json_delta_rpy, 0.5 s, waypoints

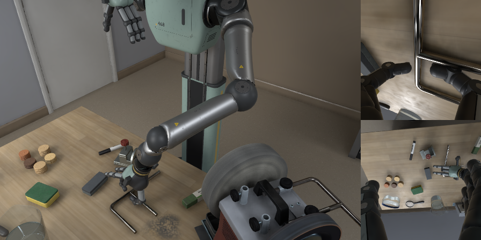R 411 13 507, 0 0 -100, 0 100 0, 126, tips 0 -75 145, 23 74 147, 0 74 147, -23 74 147. L 613 184 13, 17 -36 -92, 13 93 -34, 25, tips 0 22 129, 23 -103 129, 0 -21 130, -23 -103 129. Camera 1049 759 831, -64 -50 -58, -62 79 0

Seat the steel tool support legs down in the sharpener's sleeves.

{"right": {"position": {"x": -0.1, "y": 0.1, "z": 0.1}, "rotation": {"roll": 0.0, "pitch": -0.1, "yaw": 0.0}}, "left": {"position": {"x": -46.6, "y": 31.5, "z": 0.2}, "rotation": {"roll": 0.3, "pitch": 1.7, "yaw": -0.3}, "thumb": {"thumb_x": 0.0, "thumb_y": 1.0, "thumb_z": -1.0}, "index": {"index_x": 0.0, "index_y": 0.5, "index_z": 0.5}, "middle": {"middle_x": 0.0, "middle_y": 0.5, "middle_z": 0.4}, "ring": {"ring_x": 0.0, "ring_y": 0.6, "ring_z": 0.6}}}
